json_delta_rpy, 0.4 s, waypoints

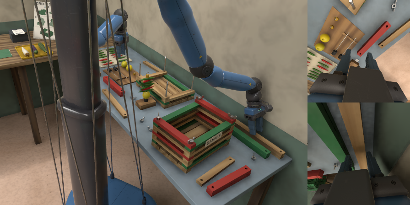R 375 -621 57, -18 -33 -93, 87 -49 0, 42. L 500 216 202, 0 0 -100, -100 -1 0, 42. Base. Camera -766 -568 843, 77 33 -55, 43 -90 7

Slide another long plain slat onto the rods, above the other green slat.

{"right": {"position": {"x": 2.4, "y": -1.0, "z": -20.3}, "grip": 0.02}, "left": {"position": {"x": -0.1, "y": -0.3, "z": 0.0}}, "base": {"forward": 0.0, "left": 0.2, "turn_left": 0.0}}
